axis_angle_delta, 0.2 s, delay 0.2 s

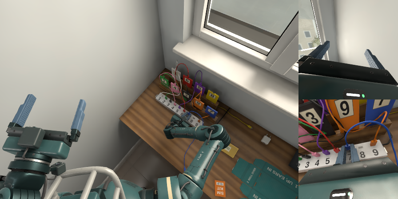R 483 -385 58, 57 -65 -51, -75 -66 0, 15. L 320 0 802, 97 -20 -11, 22 95 21, 110. Base. Camera 120 -249 1142, 43 8 -90, -13 -98 -15

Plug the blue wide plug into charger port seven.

right position: 0.1 -0.2 -2.2; rotation: 0.80 0.58 0.10 2.7; gripper: 0.0
left position: 0.2 -0.1 0.0; rotation: 0.44 0.90 0.01 0.1
base: 0.0 0.0 0.0
